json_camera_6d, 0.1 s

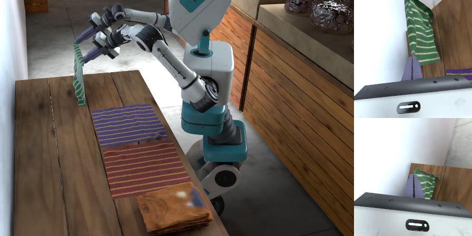R -510 -406 2129, -83 47 28, 53 54 65, 2. L -432 -275 1929, -79 39 48, 62 52 59, 2. Base. Camera 1864, 6 -84 -53
{"right": {"position": [-0.510, -0.406, 2.129], "rotation": [-0.156, -0.693, 0.704, 0.530, 0.543, 0.652], "gripper": 0.002}, "left": {"position": [-0.432, -0.275, 1.929], "rotation": [0.016, -0.762, 0.647, 0.618, 0.516, 0.593], "gripper": 0.002}, "base": [0.000, 0.000, 0.000]}

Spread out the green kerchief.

{"right": {"position": [-0.484, -0.390, 2.151], "rotation": [-0.202, -0.667, 0.717, 0.604, 0.492, 0.627], "gripper": 0.003}, "left": {"position": [-0.407, -0.258, 1.951], "rotation": [0.004, -0.781, 0.625, 0.672, 0.465, 0.576], "gripper": 0.002}, "base": [0.000, 0.000, 0.000]}
